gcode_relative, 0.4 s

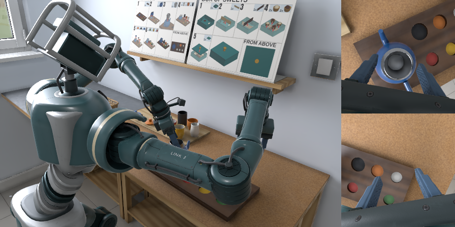R 419 -430 167, 23 13 -96, 48 -88 0, 65. L 342 -162 120, 31 -27 -91, -65 -76 1, 77. Base. Camera -341 -761 631, 67 62 -40, 68 -73 1

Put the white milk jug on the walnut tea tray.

T2 G91 G1 X-5.9 Y5.8 Z17.8
